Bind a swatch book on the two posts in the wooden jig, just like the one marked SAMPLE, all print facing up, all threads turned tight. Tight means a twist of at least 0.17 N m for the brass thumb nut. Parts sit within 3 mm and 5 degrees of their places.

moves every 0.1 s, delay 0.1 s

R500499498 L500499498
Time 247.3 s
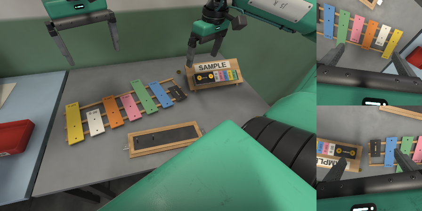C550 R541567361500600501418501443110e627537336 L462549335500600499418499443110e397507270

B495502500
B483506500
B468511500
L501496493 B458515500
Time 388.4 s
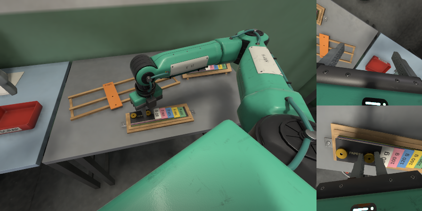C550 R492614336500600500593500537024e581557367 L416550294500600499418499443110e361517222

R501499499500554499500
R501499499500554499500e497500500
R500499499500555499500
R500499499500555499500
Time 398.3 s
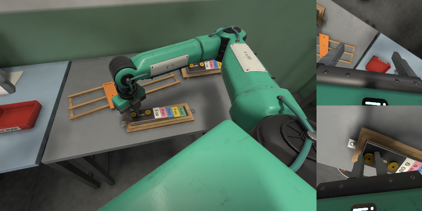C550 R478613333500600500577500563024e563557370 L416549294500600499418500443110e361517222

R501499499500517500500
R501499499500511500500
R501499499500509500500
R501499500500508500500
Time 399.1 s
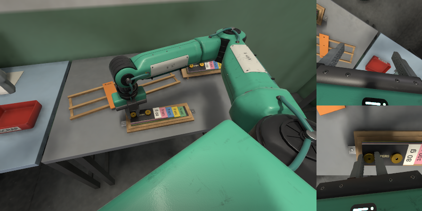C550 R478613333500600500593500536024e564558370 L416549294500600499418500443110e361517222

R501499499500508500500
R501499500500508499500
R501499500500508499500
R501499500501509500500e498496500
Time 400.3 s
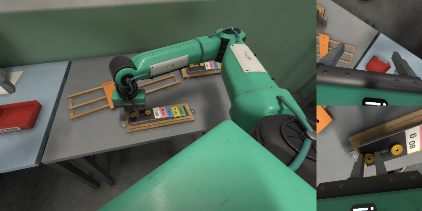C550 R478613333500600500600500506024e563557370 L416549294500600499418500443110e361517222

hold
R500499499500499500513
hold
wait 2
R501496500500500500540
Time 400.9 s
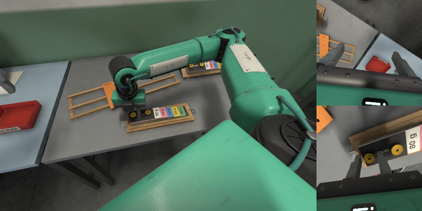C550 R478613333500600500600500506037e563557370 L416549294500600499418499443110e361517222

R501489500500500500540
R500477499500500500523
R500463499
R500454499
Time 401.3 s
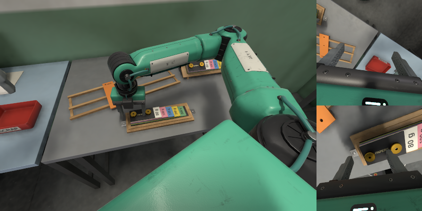C550 R478606333500600500600500506080e563553370 L416549294500600499418499443110e361517222

R500450499e499474500
R500455499
R500466499
R501480499500500500500
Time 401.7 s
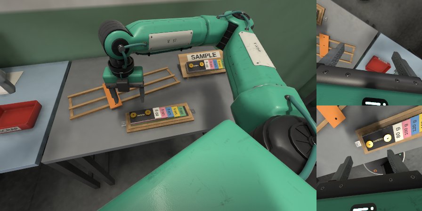C550 R478586333500600500600500507080e562543370 L416549294500600499418499443110e361517222

R501492500
hold
hold
hold
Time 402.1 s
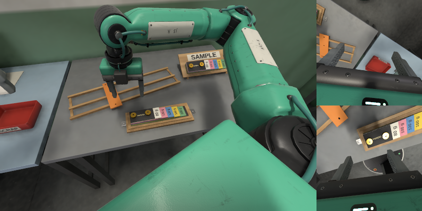C550 R478583333500600500600500507080e562542370 L416549294500600499418499443110e361517222

hold
hold
hold
hold
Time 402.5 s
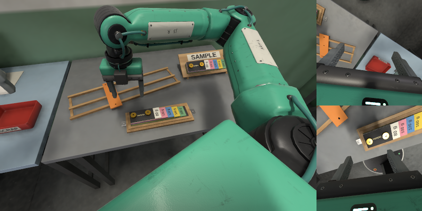C550 R478583333500600500600500506080e562542370 L416549294500600499418499443110e361517222

hold
hold
hold
hold
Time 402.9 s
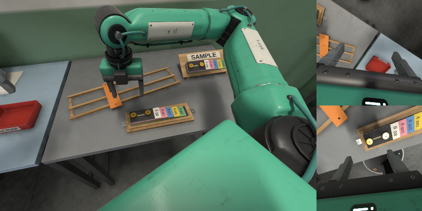C550 R478583333500600500600500507080e562542370 L416549294500600499418499443110e361517222

done
